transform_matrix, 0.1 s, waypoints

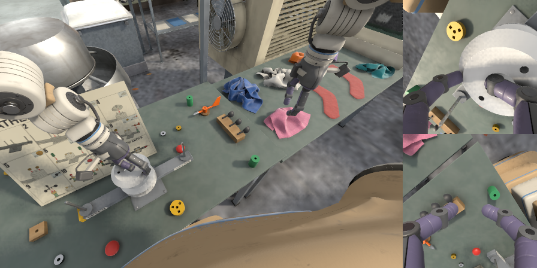R 321 -411 250, -1 0 -100, -88 48 1, 28, tips 0 -23 146, 0 22 146. L 320 61 168, -24 -31 -92, 58 72 -39, 14, tips 0 16 144, 0 -15 145. Base. Camera 85 -29 601, 55 -22 -81, -37 -93 0
right matrix: -0.476 -0.880 -0.005 0.321 -0.880 0.476 0.004 -0.411 -0.001 0.006 -1.000 0.250; gripper: 0.028; thumb: 0.000 -0.023 0.146; index: 0.000 0.022 0.146
left matrix: -0.780 0.579 -0.237 0.320 0.625 0.718 -0.306 0.061 -0.007 -0.387 -0.922 0.168; gripper: 0.014; thumb: 0.000 0.016 0.144; index: 0.000 -0.015 0.145
base: 0.000 0.000 0.000

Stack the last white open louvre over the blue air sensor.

right matrix: -0.476 -0.879 -0.007 0.321 -0.879 0.476 0.005 -0.411 -0.002 0.008 -1.000 0.250; thumb: 0.000 -0.022 0.145; index: 0.000 0.023 0.146
left matrix: -0.785 0.582 -0.211 0.320 0.618 0.712 -0.334 0.062 -0.044 -0.393 -0.919 0.164; gripper: 0.000; thumb: 0.000 0.007 0.141; index: 0.000 -0.003 0.140
base: 0.000 0.000 -0.001
